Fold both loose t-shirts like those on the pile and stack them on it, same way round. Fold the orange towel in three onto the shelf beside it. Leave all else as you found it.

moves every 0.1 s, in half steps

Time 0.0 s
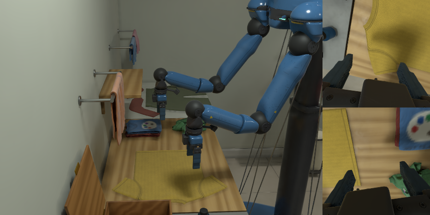C522 R499680667500600500485500599094e576640681 L532681549500600500485500599094e605647571

hold
hold
B501501500
B502502499
B503502498
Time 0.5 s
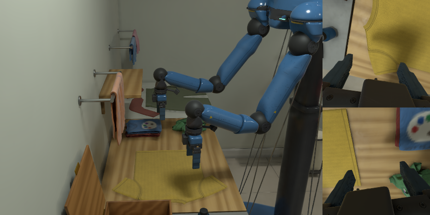C522 R499680666500600500485500599094e576640680 L532681549500600500485500599094e604647571

B503502498
B504503498
B505504498
B505505498
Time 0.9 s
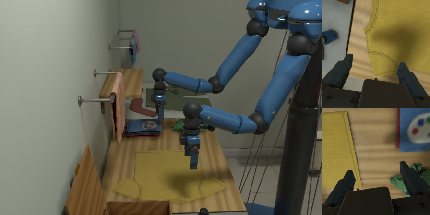C522 R497680666500600500486500599094e574640679 L529681548500600500486500599094e602647570

B505505497
B506506496
B507506497
R500500500 B508506497
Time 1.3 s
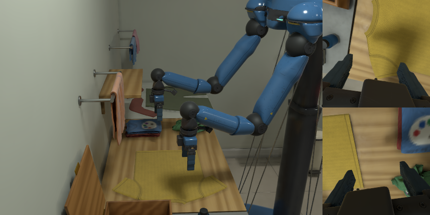C522 R495680664500600500487500599094e572640677 L526681546500600500487500599094e599647567

L500500500 B508506496
B508507496
B508507496
B508507496
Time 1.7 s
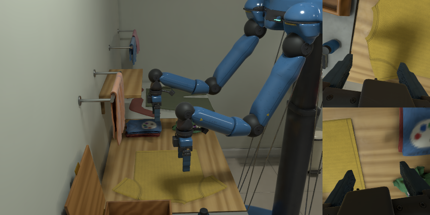C522 R492681663500600500488500599094e570640675 L522681544500600500488500599094e595647565

B507507496
B507507496
B508506496
B508506496
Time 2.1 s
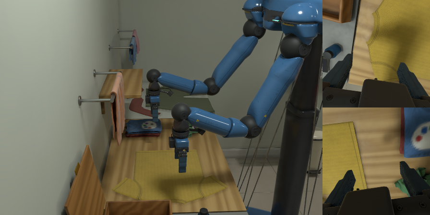C522 R490680661500600500489500599094e567640672 L518681542500600500489500599094e592647562

B507506497
B506506497
B506505497
B505504497
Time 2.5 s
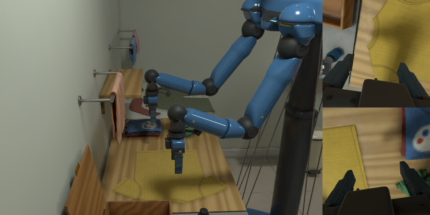C522 R488681660500600500490500600094e565640670 L515681541500600500490500600094e588647560

B504504498
B504503498
B503502498
B502502499
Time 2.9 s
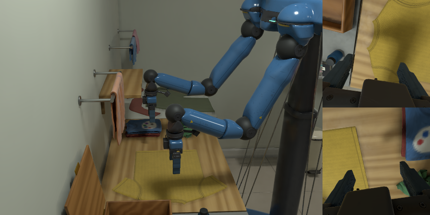C522 R487680660500600500491500600094e564640669 L513681540500600500491500600094e586647559

hold
hold
B501500500
B501501499
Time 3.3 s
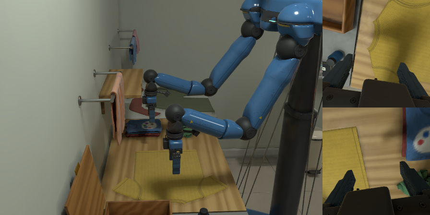C522 R486680659500600500491500600094e563640669 L512681540500600500491500600094e586647558

B502502499
B502502499
B503502499
B503503498
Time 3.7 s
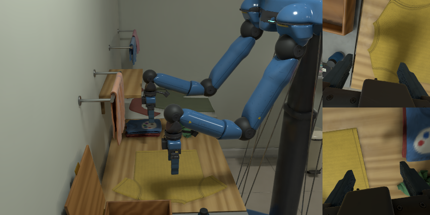C522 R486681659500600500491500600094e563640668 L511681539500600500491500600094e585647557

B504503498
B504503498
B504503498
B503503498
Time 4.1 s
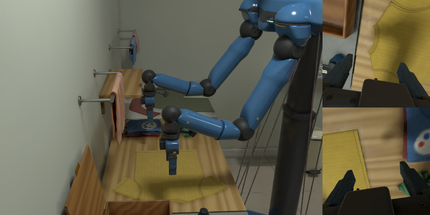C522 R484681658500600500492500600094e562640667 L509681539500600500492500600094e583647556

B503503499
hold
B502501499
hold
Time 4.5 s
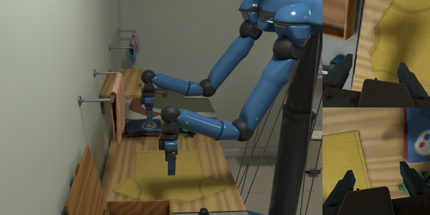C522 R484680658500600500492500600094e561640666 L508681538500600500492500600094e582647555

hold
hold
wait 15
R498502501 L498502501
R498514501e500512500 L498512501e500512500
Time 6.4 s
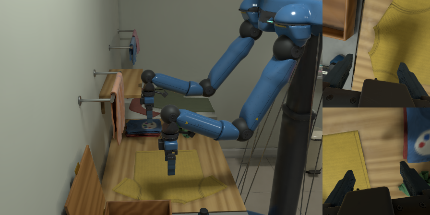C522 R483680658500600500492500600094e561640666 L508681538500600500492500600094e582647555

R500532500e500530500 L498530501e500530500
R501550502e503542501 L498544501e502542499
R496550500e500542500 L496550500e503542501
R498552501e502542499 L497550499e503542501
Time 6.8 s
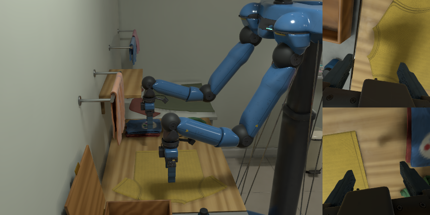C522 R484690658500600500492500600094e561648666 L508691538500600500492500600094e582655556

R497542499e500540500 L497540499e500540500
R497526499e497534499 L496524500e497534499
R497510499
hold
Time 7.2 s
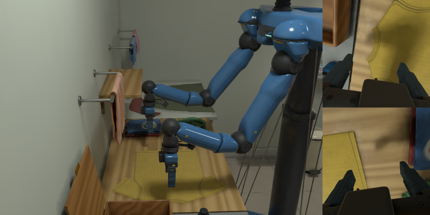C522 R484695658500600500492500600094e561655666 L508695538500600500492500600094e582662555

hold
hold
hold
R493504497499500503460 L487504510500504504460
R492508491500502507460 L475506520501508509460
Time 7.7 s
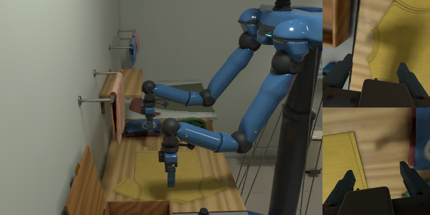C522 R484695658500600500492500600094e561655666 L508695538499600500493500600094e582662556

R494510487499502510460 L467508527502512511460
R496510486498502513460 L461510533502516515500
R494512483499502514466 L454510537501518518460
R492516479500502516500 L449512540502520520471
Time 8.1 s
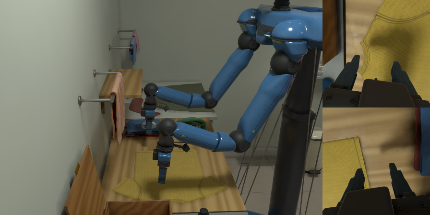C522 R482698654490600499494500600046e565657665 L498697546488599502505499600060e581661558

R490518476500504519500 L440516541503520521500
R486520476498504520500 L434522542503522521500
R483524473499502517500 L428524543503524524500
R482526471499502517500 L426524540504524526500
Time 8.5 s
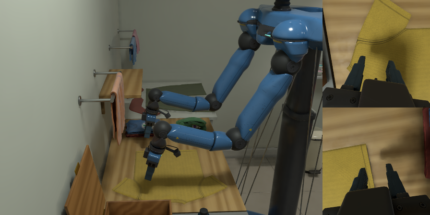C522 R479702649477597499496500600040e570660664 L484702555473596507522499598045e578660560

R480528470500500516500 L425526538505522523500
R474530469499500514500 L427526534505520520500
R470528469499500514500 L428528532506520517500
R470528469498500513500 L429530529508520516500
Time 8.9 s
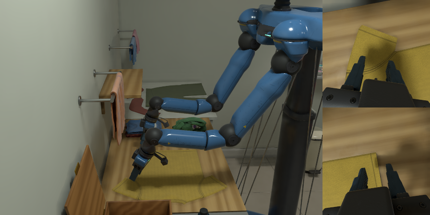C522 R474709642466594499497500600040e571660662 L468708563461591516538500593045e570655560

R470526474499500510500 L433528524507516515500
R472524477499500510500 L441528519504514511500
R478520478499500510500 L451524516503512510500
R482516483500500507500 L462516511503510510500
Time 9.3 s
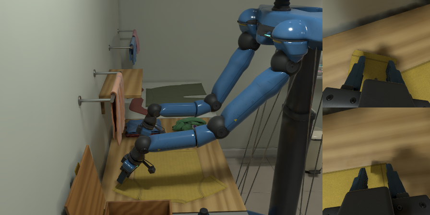C522 R467714636459591499497500600040e568658659 L454714568456586525548500588045e558645560

R490508492 L480508505
L494502501
hold
hold
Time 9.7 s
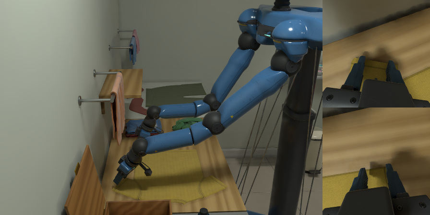C522 R466716635458591499497500600040e567658659 L451715569454585526550500586045e554641559

hold
hold
R500502500 L500502500
R500506500 L500506500
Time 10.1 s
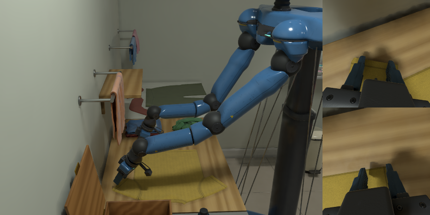C522 R466716635458591499497500600040e567658659 L451716569454585526550500587045e554641559

R501508502 L501508502
R501510502 L499508503
R501512502 L499510503
R501512502501500502500 L498510501
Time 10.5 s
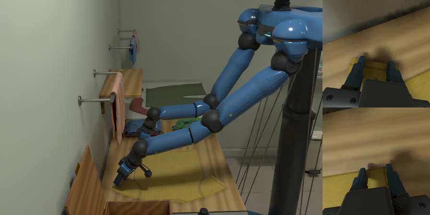C522 R466718636458591499497500600040e567658659 L451718569454585526550500586045e553640559

R502512503 L501512502
R501510502 L499510503
R501508502 L499508503
R501506502 L500506500
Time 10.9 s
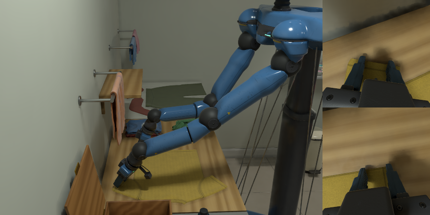C522 R466721636457590499497500600040e568658659 L451720570454585526550500586045e550637559

hold
hold
R500504500 L500502500
R500504500500500500492 L500504500502500499490
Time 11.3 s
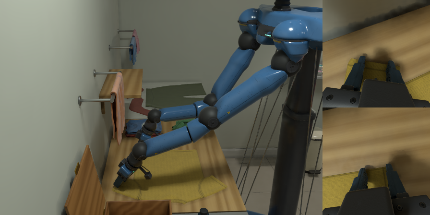C522 R466721636457590499497500600040e568658659 L451721569454585527550500587045e550636559

R502504499 L500504500502500499490
R501504497500500500490 L500504500500500500490
R500504496500500500490
R499504494499500498490
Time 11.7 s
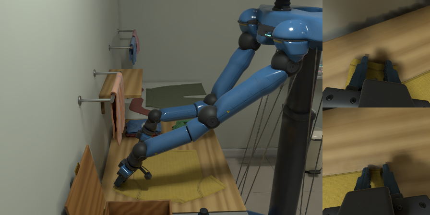C522 R466721636457590499497500600021e568658659 L451721569454585527550500587035e549635559

R500504493 L501504502500500500490
R501504495500500500491 L501504502500500500490
R501504495 L503504501499500498490
R499504494500498500496 L503504501501500497490
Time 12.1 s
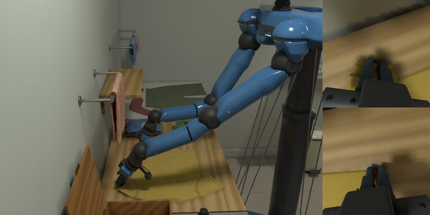C522 R466721635457590499497500600007e568658658 L451721569454585526550500587015e549636559

R499504494 L501504502502500499492
R500504496 L500504500
L502504499500500500503
R501504497
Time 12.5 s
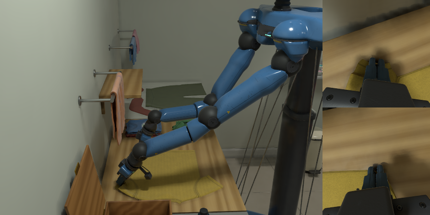C522 R466721634457590499496500600006e567658658 L451721570454585527550500587006e549635559

hold
R501504497499500498495 L500504500499500498495
hold
hold
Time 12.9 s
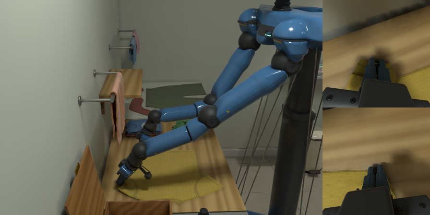C522 R467721634457590498496500600006e567658658 L451721570454585527550500587008e549635559

hold
hold
hold
hold
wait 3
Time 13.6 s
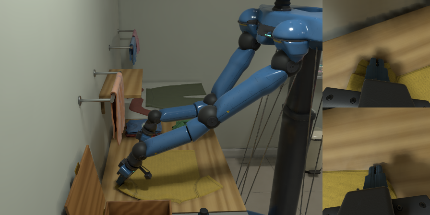C522 R467721634457590498496500600003e567658658 L451721570454585527550500587003e549635559

R500498500501500502500 L500492500500498500500
R500492500 L502480499501494502500
R502488499499500503500 L503472498501492502500
R504484500499500503500 L506470499501490502500
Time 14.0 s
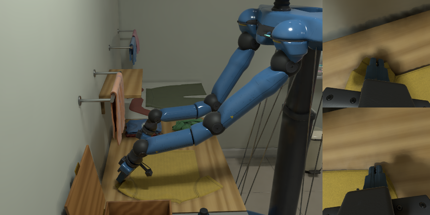C522 R466720634456590498497500600003e568658658 L451717569453585525546499589003e555642560

R505484501500500504500 L509468499501488502500
R505484501 L512466500501488502500
R507484500499500503500 L514464501501488502500
R509484499500500504500 L519464500501486502500
